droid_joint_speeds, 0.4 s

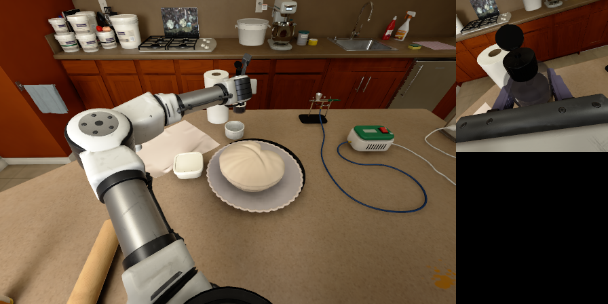R joints -43 108 96 92 -40 -45 101, 992 -46 1162, 94 -6 -34, -6 -100 1, 53. Torso joints 678. Base. Head 0 42. Camera 254 0 1477, 74 0 -67, 0 -100 0

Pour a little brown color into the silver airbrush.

[0.00, 0.00, 0.00, 0.00, 0.00, 0.00, 0.00, 0.54, 0.000, 0.000, 0.000, 0.000, 0.00, 0.00]
